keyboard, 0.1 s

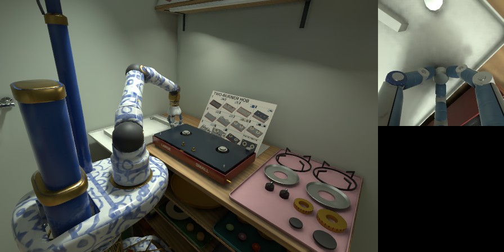R -76 495 1165, 1 100 1, 79 0 -61, 21, tips 0 -19 146, 16 9 146, -16 9 146. Base. Camera 527, 2 38 92, 100 -4 0

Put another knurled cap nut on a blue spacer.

> d1 r22 s1 x15
